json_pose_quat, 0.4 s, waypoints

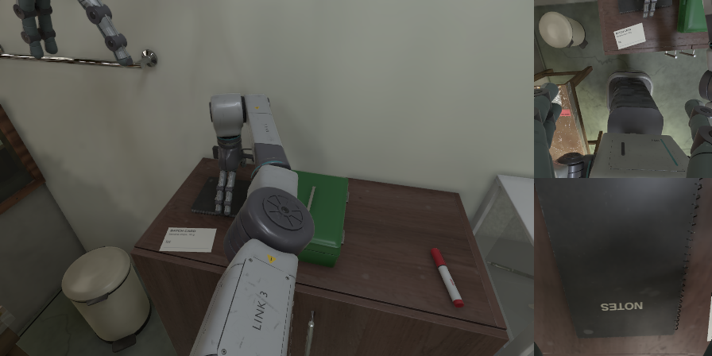R 737 24 838, 0 0 -100, -98 -19 0, 126, tips 0 -101 126, 12 101 130, -12 102 129. L 482 92 1265, 0 0 -100, 0 -100 0, 126, tips 0 75 145, 12 -74 147, -12 -74 147. Camera 176 -311 1371, 73 31 -61, 37 -93 -2
{"right": {"position": [0.737, 0.024, 0.838], "rotation": [0.000, 0.770, -0.638, -0.003], "gripper": 0.126, "thumb": [0.000, -0.101, 0.126], "index": [0.012, 0.101, 0.130], "middle": [-0.012, 0.102, 0.129]}, "left": {"position": [0.482, 0.092, 1.265], "rotation": [0.000, 1.000, 0.000, -0.001], "gripper": 0.126, "thumb": [0.000, 0.075, 0.145], "index": [0.012, -0.074, 0.147], "middle": [-0.012, -0.074, 0.147]}}

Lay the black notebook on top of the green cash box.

{"right": {"position": [0.737, 0.025, 0.836], "rotation": [0.000, 0.769, -0.639, -0.003], "thumb": [0.000, -0.102, 0.125], "index": [0.012, 0.102, 0.129], "middle": [-0.012, 0.103, 0.129]}, "left": {"rotation": [0.000, 1.000, 0.000, 0.000]}}
